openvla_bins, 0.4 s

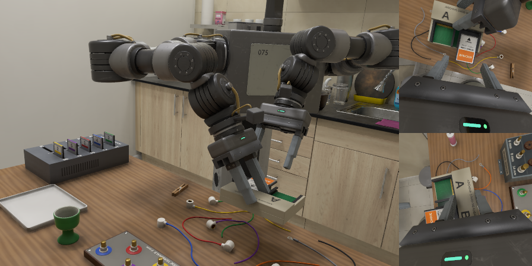R 110 116 664, 41 91 -10, -61 19 -77, 44. L 158 57 769, -35 93 -16, -79 -20 57, 75. Camera 414, 5 -96 -28

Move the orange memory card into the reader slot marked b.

99 121 145 128 128 128 79 144 82 135 128 128 128 173
